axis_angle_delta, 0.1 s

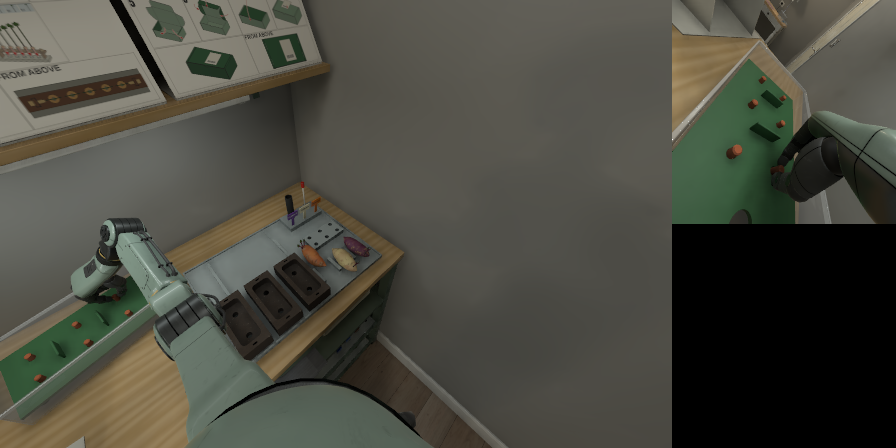R 653 506 62, 21 14 -97, -35 94 6, 4, tips 20 40 148, 22 71 150, 8 55 76, -14 52 68. Base. Camera 108 -22 748, 68 -19 -71, -27 -96 0

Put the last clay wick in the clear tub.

position: 0.0 0.0 0.0; gripper: 0.5; thumb: 0.0 -0.1 0.0; index: 0.0 0.1 0.0; middle: 0.0 -0.1 0.0; ring: 0.0 -0.1 0.0
base: 0.0 0.0 0.0
